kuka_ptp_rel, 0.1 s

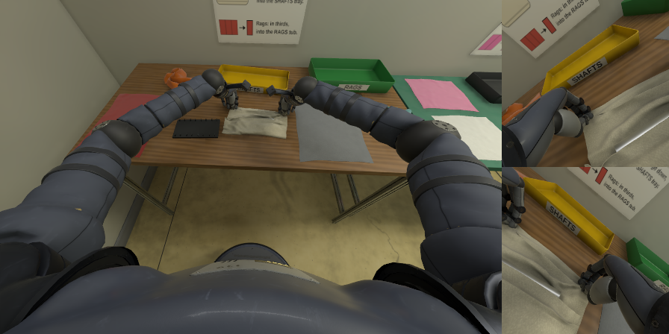R joints 75 26 -85 73 48 -55 57, 704 -101 864, 6 9 -99, 100 5 7, 0, tips 17 51 119, 23 55 125, 4 54 124, -12 50 121, -28 52 109. L joints 69 22 -71 65 45 -56 43, 731 111 863, 6 -9 -99, -100 7 -7, 0, tips 15 -52 119, 24 -52 124, 5 -53 124, -13 -50 122, -28 -52 109. Torso joints 656. Base. Head 3 58. Camera 118 4 1353, 53 3 -85, 5 -100 0

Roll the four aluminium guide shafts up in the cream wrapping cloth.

R: PTP_REL {A1 0.09, A2 0.03, A3 0.05, A4 0.18, A5 0.00, A6 -0.17, A7 0.06}
R: GRIP(0.6)
L: PTP_REL {A1 0.06, A2 0.10, A3 0.06, A4 0.23, A5 0.00, A6 -0.17, A7 0.05}
